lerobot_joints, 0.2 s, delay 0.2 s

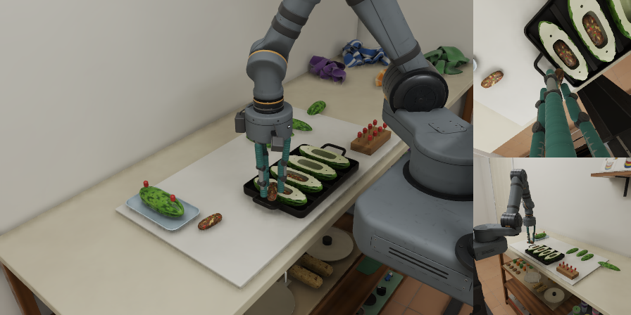R joints 39 -76 23 129 -8 32 26, 411 73 89, 0 0 -100, 5 -100 0, 32. Torso joints 806. Base. Camera -132 727 671, 61 -61 -51, -73 -68 -6
{"j1.pos": 38.7, "j2.pos": -75.5, "j3.pos": 23.0, "j4.pos": 129.0, "j5.pos": -8.2, "j6.pos": 32.1, "j7.pos": 26.0, "grip.pos": 25, "t1.pos": 806.0, "forward.pos": 0.0, "left.pos": 0.0, "turn_left.pos": 0.0}

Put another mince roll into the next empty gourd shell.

{"j1.pos": 45.1, "j2.pos": -71.5, "j3.pos": 20.9, "j4.pos": 131.2, "j5.pos": -9.1, "j6.pos": 32.4, "j7.pos": -1.8, "grip.pos": 25, "t1.pos": 806.0, "forward.pos": 0.0, "left.pos": 0.1, "turn_left.pos": 0.0}
